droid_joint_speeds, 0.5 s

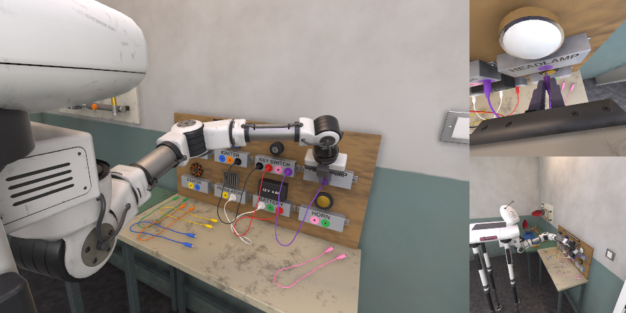R joints -13 103 86 85 -68 -83 -73, 859 -287 269, 59 -1 -81, -1 -100 1, 11. Torso joints 631. Base. Camera 84 -361 563, 84 44 -30, 47 -88 3

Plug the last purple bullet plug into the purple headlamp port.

[0.06, -0.03, 0.01, -0.17, 0.01, 0.04, 0.11, 1.00, 0.000, 0.000, 0.000, 0.000]
